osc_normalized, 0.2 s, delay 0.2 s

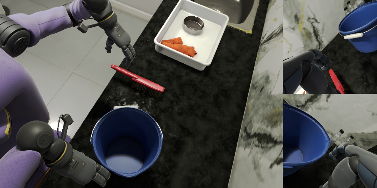R 476 74 214, 0 0 -100, 100 0 0, 83, tips 17 -11 104, 26 92 107, 7 92 107. L 346 444 242, 1 1 -100, -100 3 -1, 70, tips 17 3 105, 26 -83 107, 7 -83 107. Camera 599 17 841, -16 48 -86, 87 47 10

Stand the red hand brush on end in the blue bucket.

[0.000, 0.000, 0.000, 0.000, 0.000, 0.000, -1.00, 0.000, 0.000, 0.000, 0.000, 0.000, 0.000, 0.000, 0.000, 0.000, 0.005, 0.030, -0.094, 0.060, -0.034, -0.210, -0.22, 0.000, -0.062, 0.006, 0.000, 0.043, 0.000, 0.000, 0.018, 0.000]
